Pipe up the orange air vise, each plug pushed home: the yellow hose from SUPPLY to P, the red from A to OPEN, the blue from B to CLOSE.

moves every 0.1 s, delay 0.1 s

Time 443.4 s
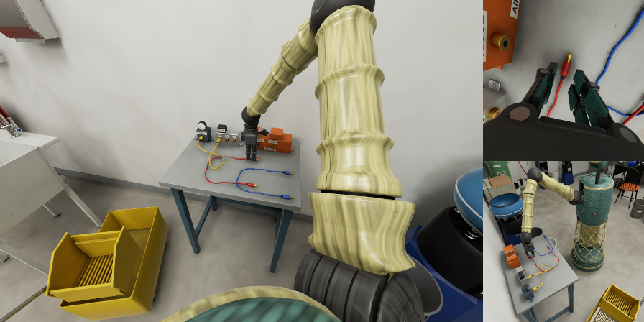C539 R515645446505600504488505401031e553497371 E460539

R499516502
R499513500
R499506498
hold
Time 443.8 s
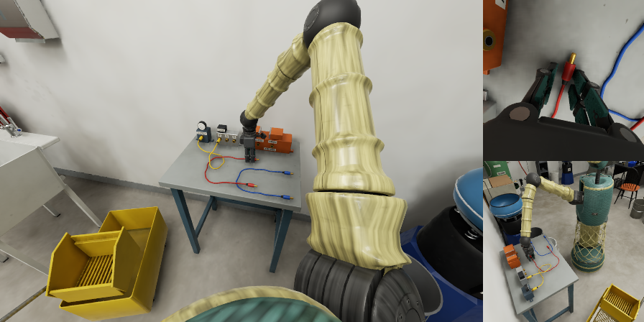C539 R514652447506600500488500401031e552505377 E460539

hold
hold
R500502500500500500490
R500502500500500500490
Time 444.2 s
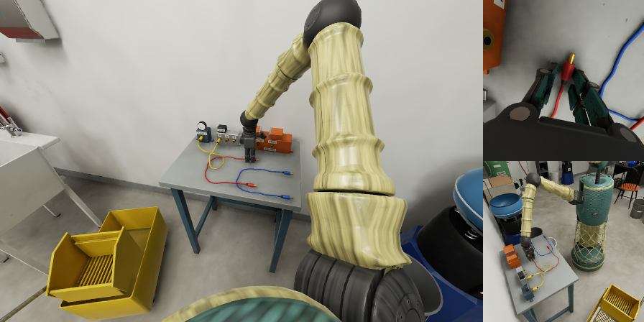C539 R514652447505600500488501401031e552505377 E460539

R500503499500500500490
R500502500500501499479
hold
R500502500
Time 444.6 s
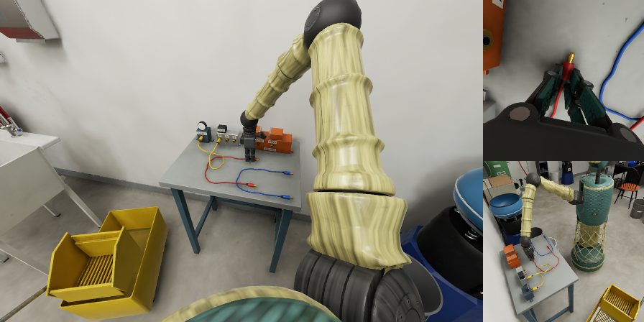C539 R514652447505600499487500401015e552505377 E460539

hold
hold
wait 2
R500493500500499500500
R499484500501498500500
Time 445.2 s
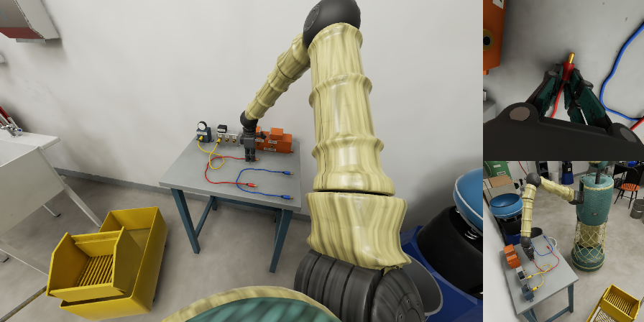C539 R514652447506600499487500401015e552505377 E460539

R496476499504493501500
R494472499507488502500e512481485
R494473500509485502500e513481484
R494476501509484502500e510482484
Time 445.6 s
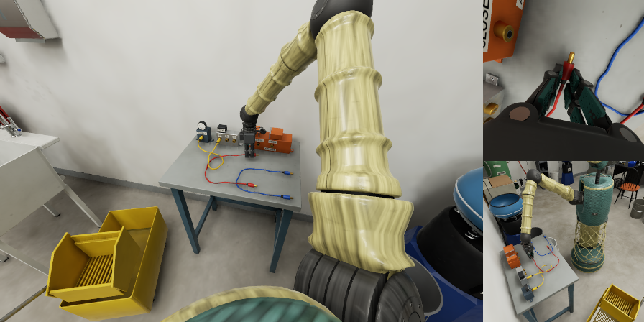C539 R513643447504600506497506400015e555499372 E460539

R493477501509484501500e508482484
R492476501510484500500e506483484
R491477500510484500500
R490480500509484499500
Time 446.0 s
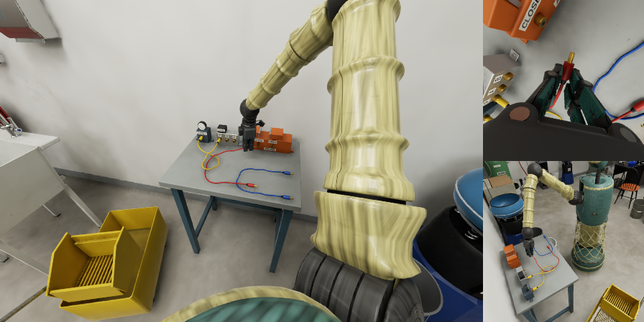C539 R510633448499598520521520404015e558491365 E460539

R488484500508483498500
R485487499507483498500
R483490498506483497500
R481493498506482496500e494496497
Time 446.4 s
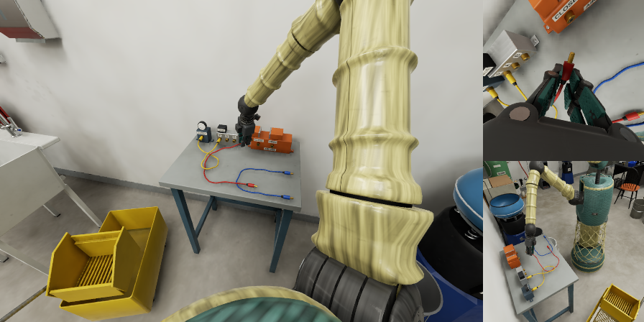C539 R505625448494595531545530416015e557485360 E460539

R478498498505482496500e495501502
R476502497503482496500
R475505498501483495500
R476507499500483494500
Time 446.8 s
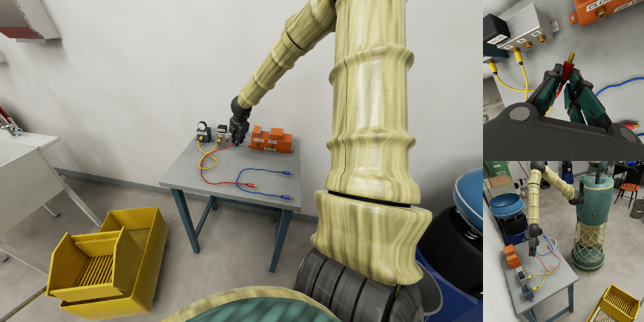C539 R495624447491593536568532434015e554485360 E460539

R476509501499482494500
R477512502496483494500
R481515505493484494500e509532526
R484518508491486493500e508537528
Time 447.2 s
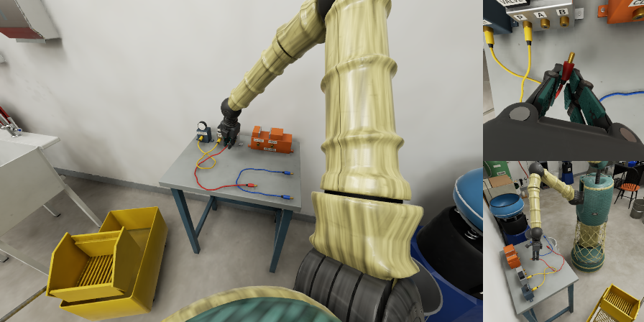C539 R485628448492595531585523453015e553492367 E460539

R486520511489487493500
R488520513488488494500
R491519515489489494500
R494517518490491495500
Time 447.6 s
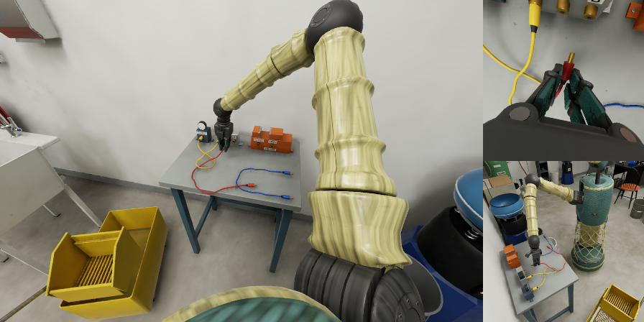C539 R479637452497599513595507469015e554509379 E460539

R497511519494495497500
R501505518
R502500510
hold
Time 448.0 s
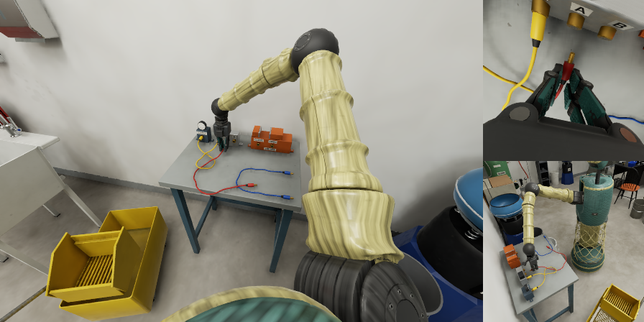C539 R478643460501600503597499477015e549520385 E460539

hold
hold
R497499506499499500500e501507503
R495498512499499501500
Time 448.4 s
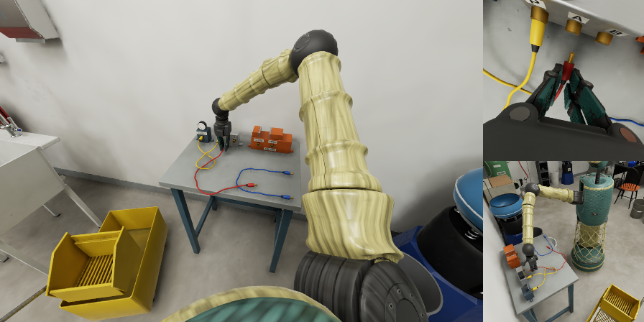C539 R478643461501600504597500477015e549520386 E460539

R497500514499499501500
R500500513
R502499511
R502499509
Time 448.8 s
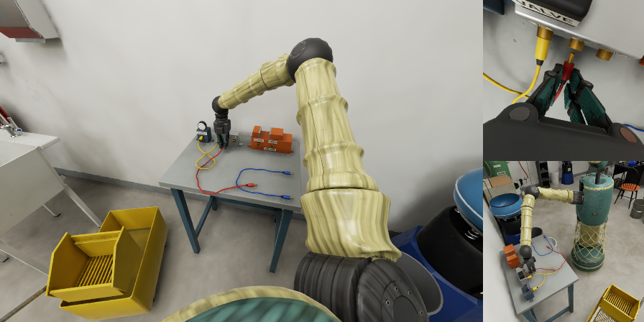C539 R477643467500600502598500479015e548525388 E460539

hold
R500499503
hold
hold
R501499508
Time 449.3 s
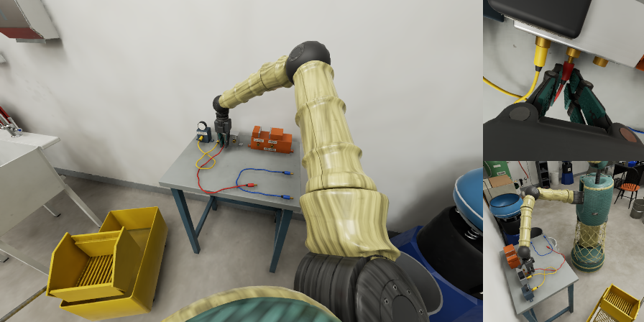C539 R477642469500600501598500479015e547526389 E460539

R502499513
R502499513
R503500514
R503500516
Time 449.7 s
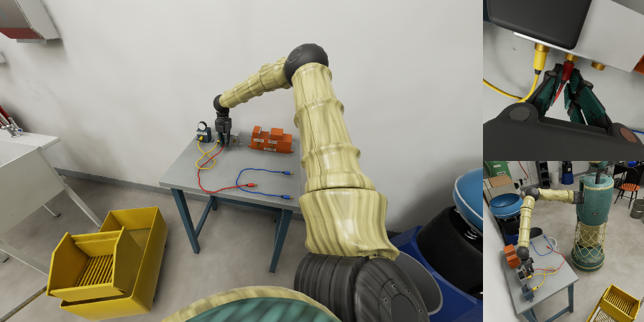C539 R478642471500600500598500478015e546528390 E460539

R502499515
R502499512
hold
hold
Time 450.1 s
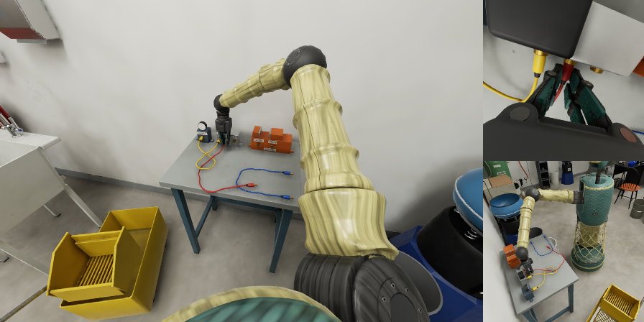C539 R478643472500600499598499478015e546529391 E460539

R501499508
R500499504
R500499501
R499498499
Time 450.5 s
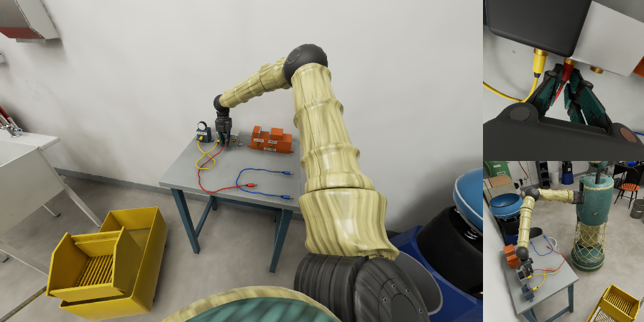C539 R478643472500600501598500479015e546528390 E460539

R499498499
R498498498
hold
hold
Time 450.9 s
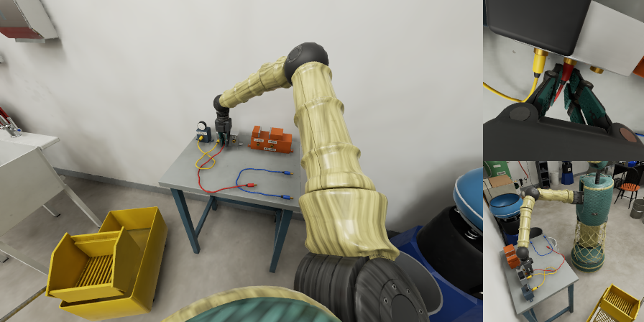C539 R478643471500600502598500478015e546527389 E460539

R498498498501500500515
hold
hold
R501499500
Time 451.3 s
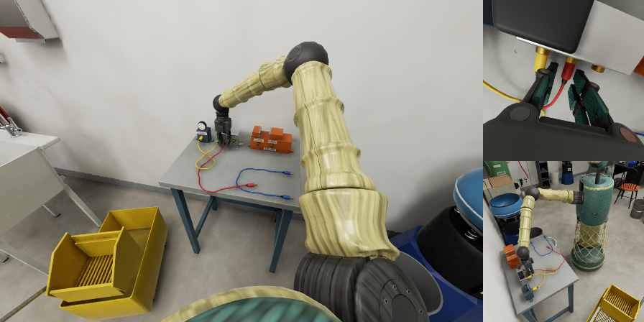C539 R477642471500600503598500478030e546526389 E460539

R501496499e504500500
R500488497e506496498
R500480489501501500500
R502474479502504501503
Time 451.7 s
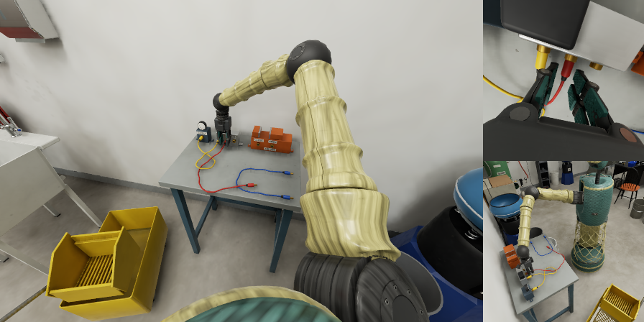C539 R478639470500600503598500478030e547525388 E460539

R506477472504508502507
R512487469506512503500
R515494468507515504506e520468479
R516495468507516504500e517467477
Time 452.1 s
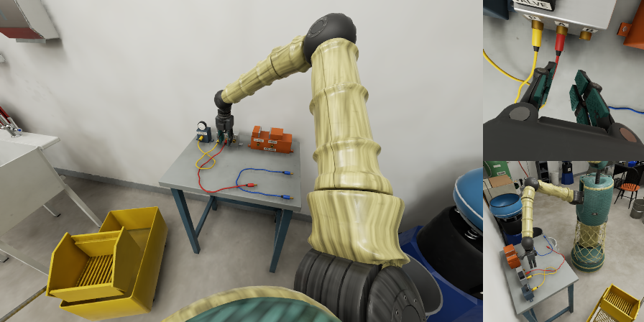C539 R481632458497599511593506465040e555512381 E460539

R515495468507515504504e510467476
R515495468507515505500
R516496467506515505504
R516497466504516505500
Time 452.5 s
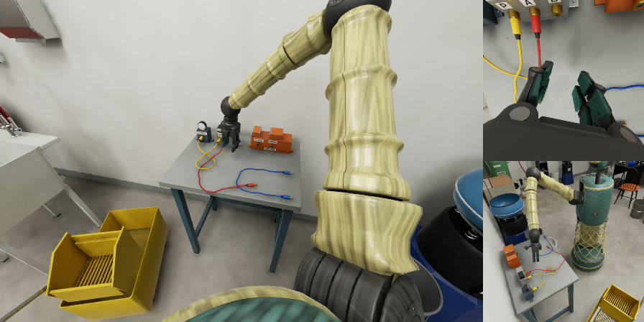C539 R488630445494597523582518445050e560497370 E460539

R516500465502516505500e489470474
R517501464500517505500e488473475
R519503463499517505504e485475476
R518504464497517504500e486480480
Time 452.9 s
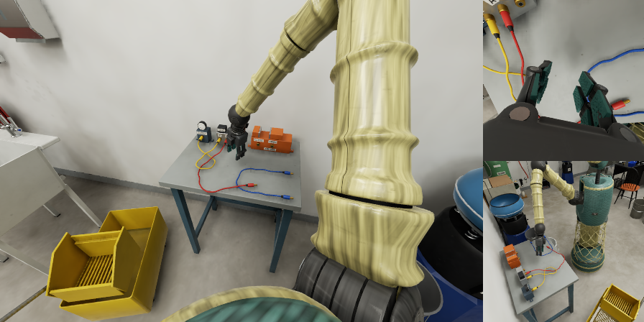C539 R496630429492596528564526428054e554483358 E460539

R517506464495516503500e490486484
R517507465494516502500e496490488
R517508465493516501500e501493491
R517509465492516501500e503495494
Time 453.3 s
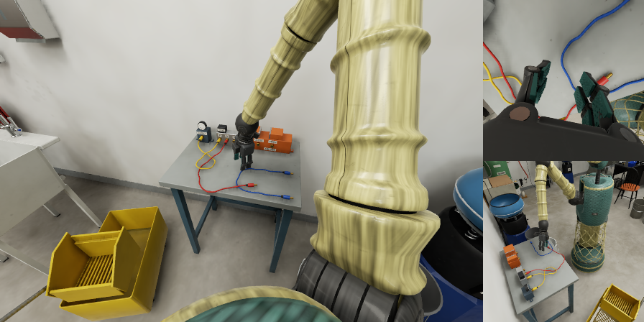C539 R504633414494597524542524413055e549475350 E460539

R516509466492516501500e503496495
R515508469493515500500e503497495
R512506474494512500500e503498496
R509504481496509500500e502498498
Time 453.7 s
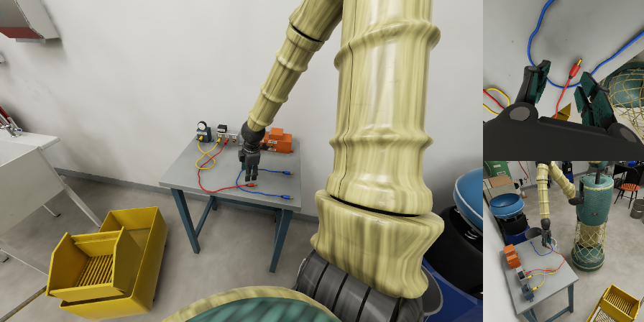C539 R511636399497599514521515403055e549473347 E460539

R506503489498505500500
R502502495
R500500499499500499500
hold
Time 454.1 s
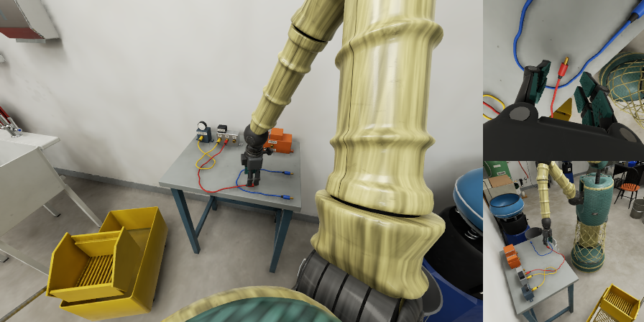C539 R513638395498599512514512402055e549473346 E460539

hold
R498503501497501501476
R496507502494501502500
R495513505491502503500
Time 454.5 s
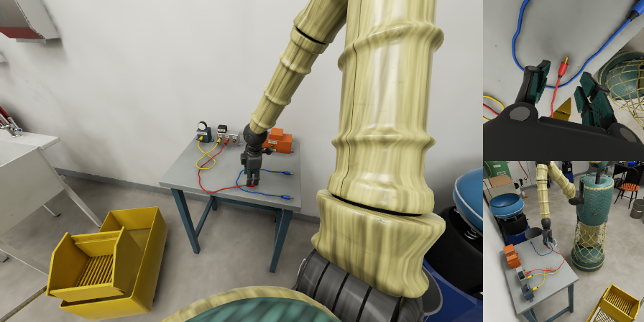C539 R513638396498600508513509401055e552474348 E460539

R493516507488503504500
R492519506488502504500e540539531
R493521504490502504500
R495520501
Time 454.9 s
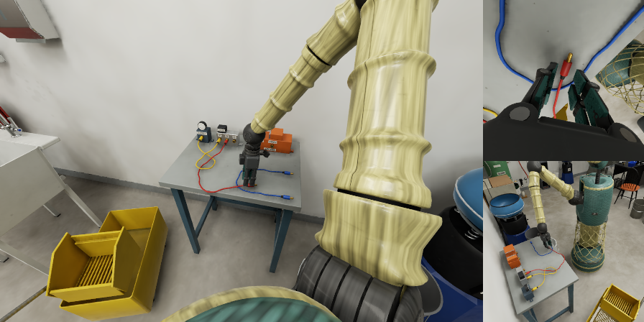C539 R509646398492599492510493401031e567487360 E460539

R496515498
R497506497
R499502497
R500502500499500501468
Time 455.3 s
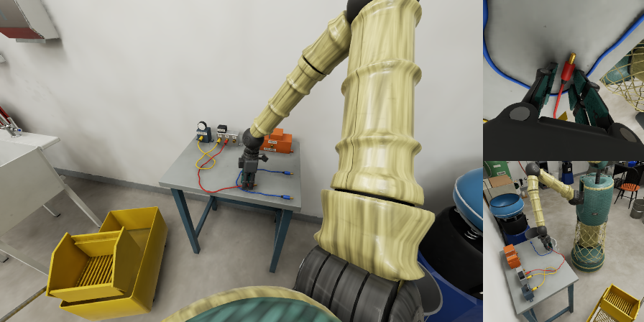C539 R509651398491599490509491401031e568493365 E460539

hold
hold
R500501498500500500500
hold
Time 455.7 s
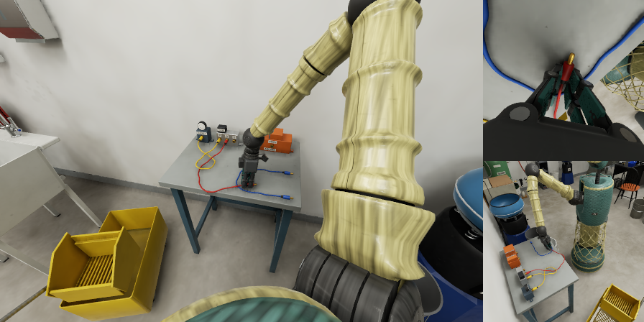C539 R508651398491599489509490401015e569494365 E460539

hold
hold
hold
R501492501
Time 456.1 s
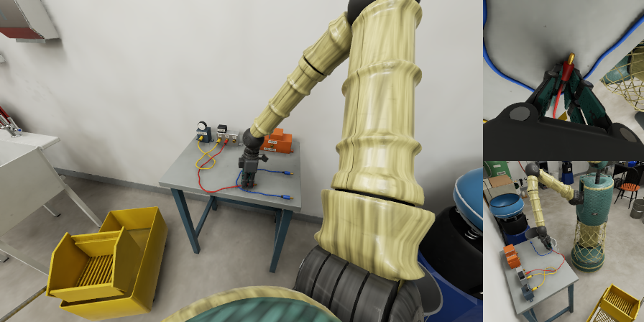C539 R508651398491599489509490401015e568494365 E460539

R503484503501498500500e510493490
R506480507505494499500e508487486
R510481510509489499500
R512483513511487498500
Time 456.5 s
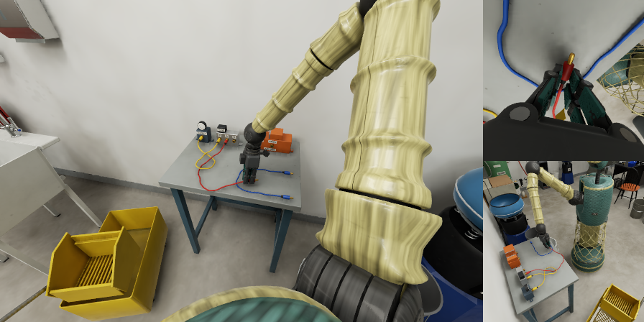C539 R510645400492599493516495401015e571491362 E460539

R513485514512486498500
R513486515512485497500
R513487515511485496500e491484486
R513489515510485496500e494488488
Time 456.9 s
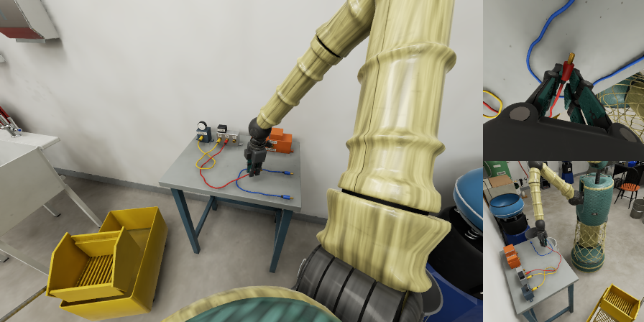C539 R516638407495599509537511408015e570483354 E460539

R514491516509484496500e494490490
R515492516508483495500e497492492
R515493516508483495500e500495494
R515495516507483495500
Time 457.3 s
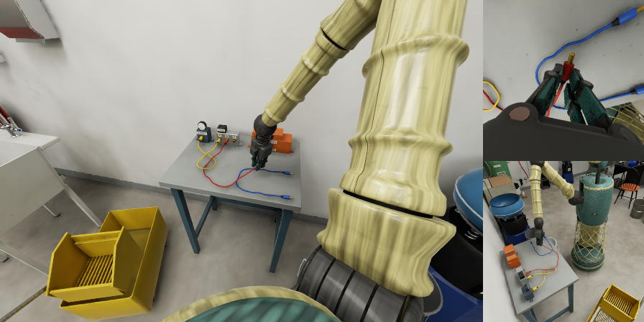C539 R523634414497598521560518422015e569479350 E460539

R515497517505483495500
R516499518503483495500
R517500520502482495500
R517502521499482495500e539523508
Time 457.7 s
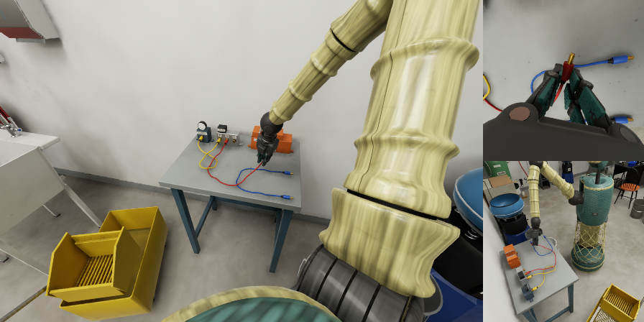C539 R530633422498596527579518442015e574480350 E460539

R517504522496484495500e547532511
R515506522492485496500e543537514
R514508522488486497500e529536518
R512510521486488498500
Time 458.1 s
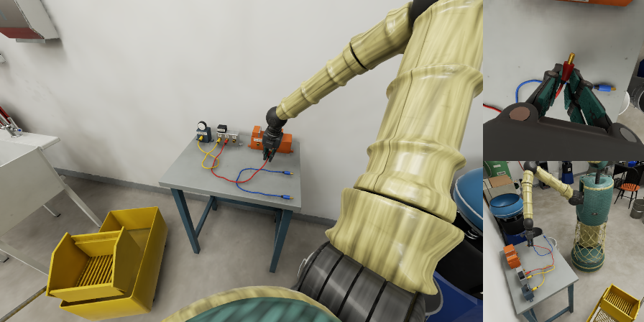C539 R537636431498599517592508462015e592493354 E460539

R510510520485490499500
R511510521486491500500
R511509523488493501500
R507506522493496500500e502527516
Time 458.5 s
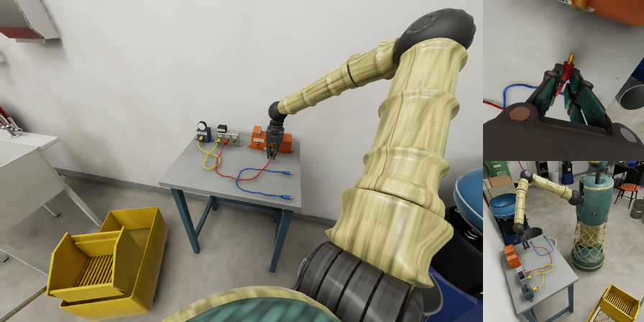C539 R542640441498600494597501475015e601511363 E460539

R504502518
R501499509
hold
hold
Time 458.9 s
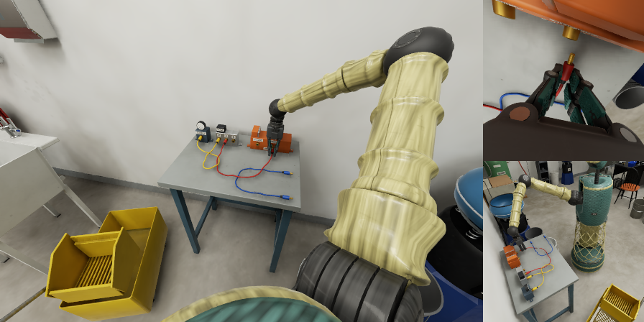C539 R543642446498599490597500477015e599518367 E460539

R497498497500500500500
hold
hold
hold
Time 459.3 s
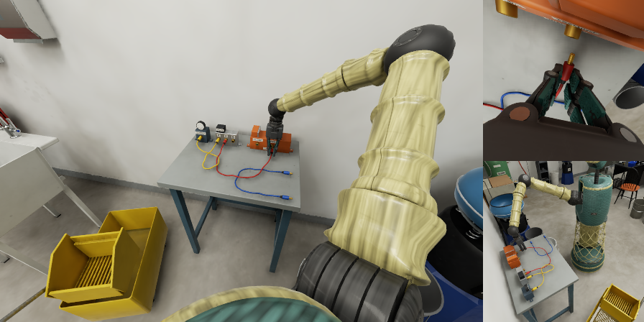C539 R542642446498599490597500477015e598517366 E460539

hold
hold
R498502506
R496503512499499500500
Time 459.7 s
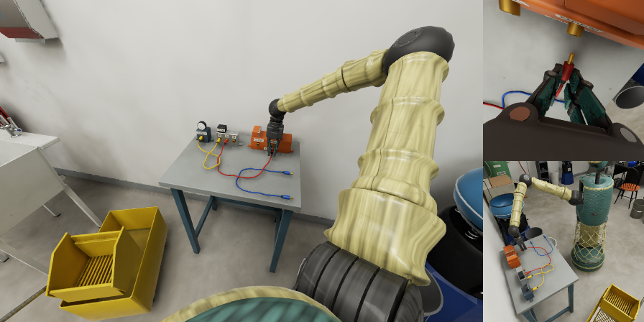C539 R543641447498600490597500477015e601518368 E460539

R498503514
R500501513499500501500
R500498510
R501498507
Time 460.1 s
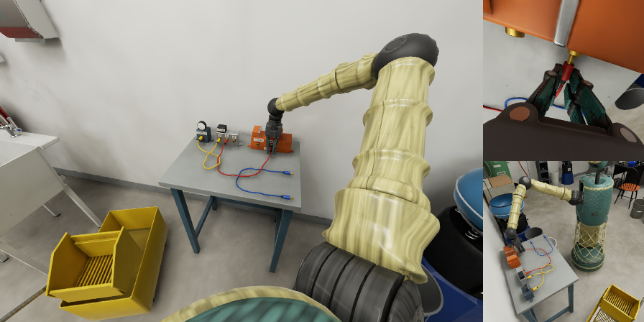C539 R542642452497599488597500478015e598521371 E460539

R501498508
hold
hold
R500499503
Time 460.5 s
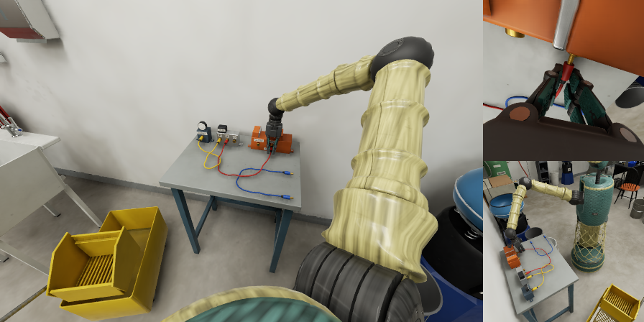C539 R543642453497599486598500478015e598523373 E460539

R499499499e503495496
R498498496504501499500e503494495
R498497495
R498496497502500500500
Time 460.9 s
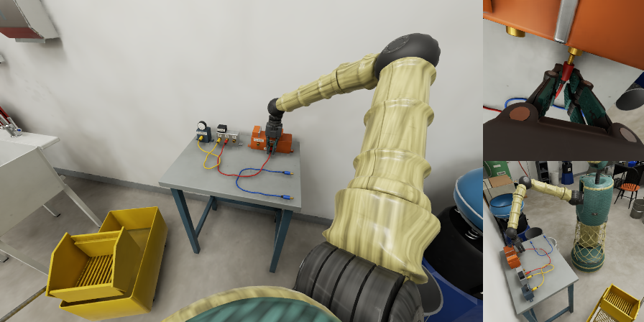C539 R542642452497599490597500477015e598521371 E460539

R499496502
R500498505501500499500
R501499507
R501499506501500500500
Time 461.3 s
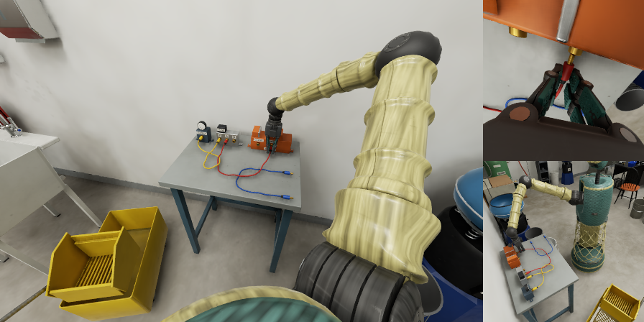C539 R542641453498600491597500477015e598520371 E460539

hold
R502500506
hold
R501500505
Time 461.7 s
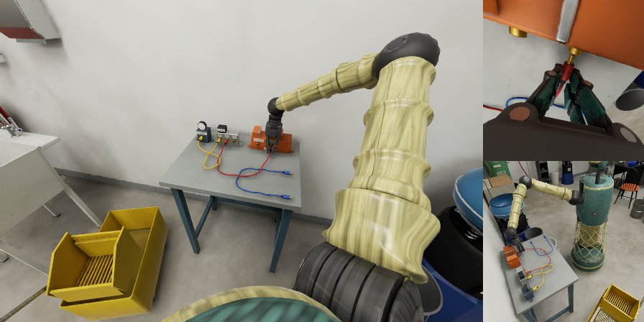C539 R543641453497600490597500477015e598521372 E460539

R500500501
R499500498
R499500498
R500500499
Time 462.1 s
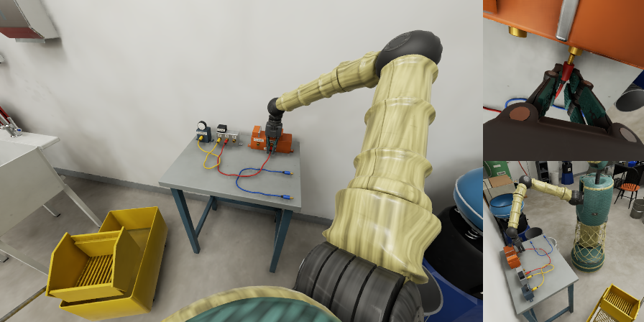C539 R542641452498600492597500477015e598520370 E460539

R501500503
R501500506
hold
hold
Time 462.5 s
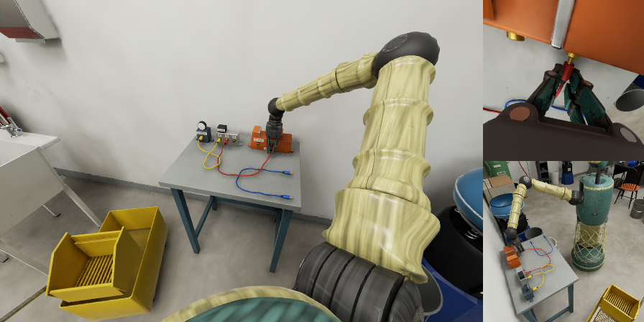C539 R543642454498600491597500477015e598520372 E460539

R499499502
hold
R499499503
R500499507
R501499511
R502499514e500506504
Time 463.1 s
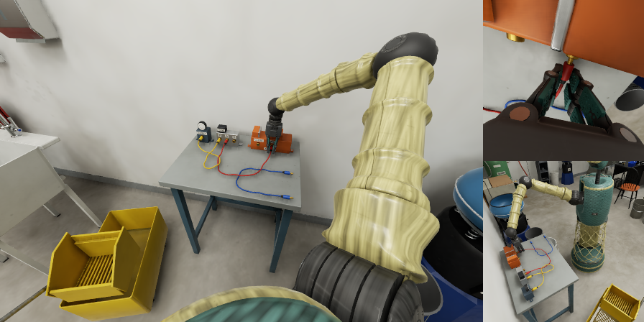C539 R543642455498600491597500477015e597521372 E460539

R502499513
R502500514
R502500515
hold
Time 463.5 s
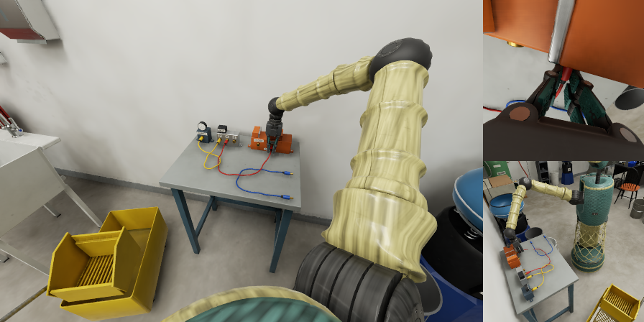C539 R544642457498599489597500477015e597523374 E460539

hold
hold
R500500507
R499500503
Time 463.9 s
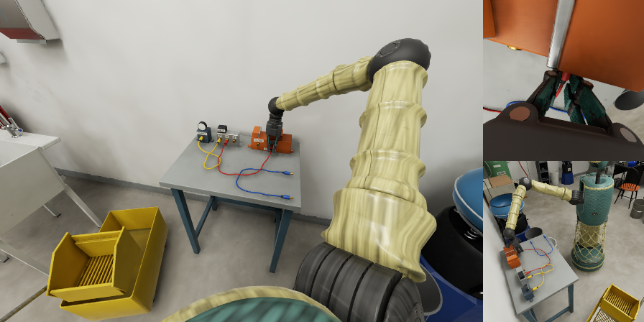C539 R544642457498599489597500477015e597524374 E460539

R498500500
R498499498
R498499497
hold
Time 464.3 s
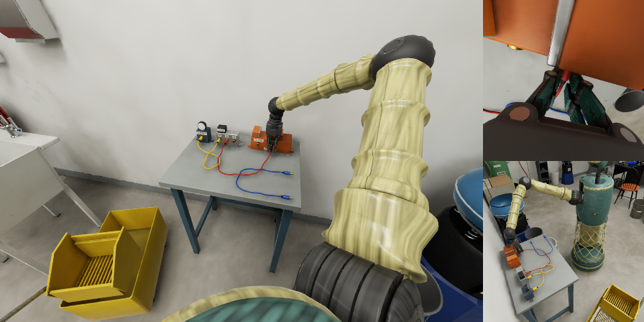C539 R544642456498600491597500477015e597522372 E460539

hold
R497499497500500500515
hold
hold
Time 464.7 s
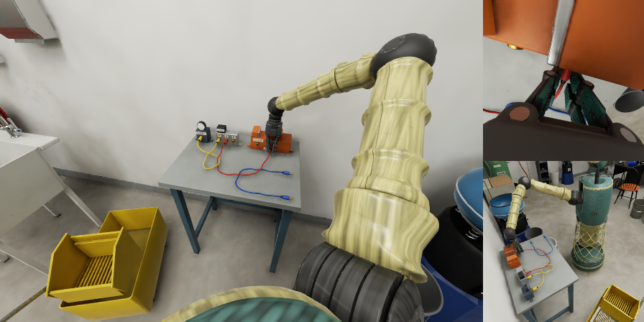C539 R542642455498600491597500477025e596521371 E460539

hold
R499495498
R499488496
R499481491501502500500e508492491
